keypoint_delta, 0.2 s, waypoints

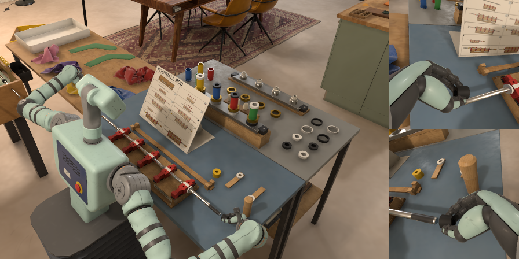R 123 1048 731, -74 52 43, 66 42 62, 14, tips 13 25 104, 20 52 105, 5 52 105. L -505 973 1406, 35 59 -72, -67 -38 -63, 14, tips 12 -25 104, 21 -51 105, 6 -52 105. Base. Camera 1089, 0 64 77, 100 0 0

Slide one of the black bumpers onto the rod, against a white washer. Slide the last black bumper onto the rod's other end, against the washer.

R500500500510506509491494491t503525490i498486495m499489495 L489539504516492504497483486t503475490i497513495m499513494 B500500500
